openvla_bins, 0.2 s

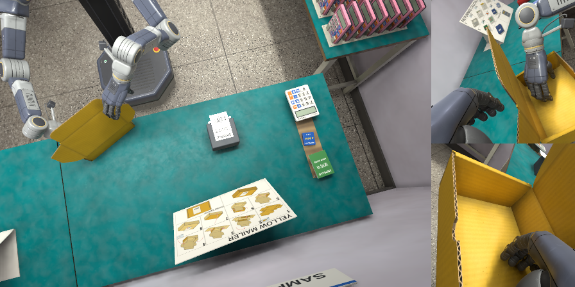R -545 -39 1173, 1 21 98, 100 -7 0, 69, tips 14 5 124, 21 90 125, 4 89 125, -13 90 122, -28 91 108. L -347 -152 966, 0 24 97, 66 -73 18, 93, tips 15 7 124, 21 -100 125, 4 -101 125, -13 -102 122, -28 -98 106. Base. Camera 1937, 0 -19 -98

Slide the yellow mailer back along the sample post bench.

128 128 128 128 128 128 196 129 128 128 128 128 128 128 129 128 128 128 128 128 128 128 147 103 133 128 123 122 192 128 123 128 128 130 128 128 134 129 128 134 128 128 128 128 128 128 128
